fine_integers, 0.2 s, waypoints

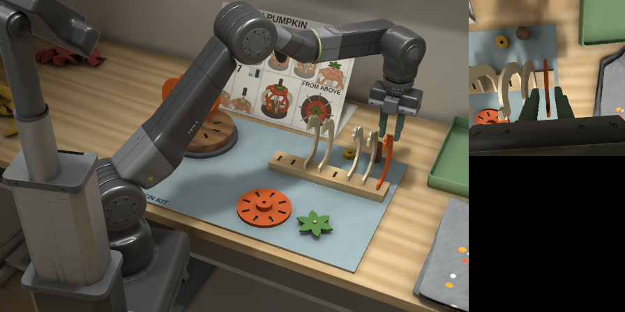R 410 -566 173, -4 1 -100, -27 -96 0, 24. Camera -962 -487 1137, 77 17 -61, 20 -98 -2
40953,-56553,17290,-31044,4244,622,2438

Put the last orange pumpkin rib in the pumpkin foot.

40913,-56543,14967,-31063,4248,821,2438
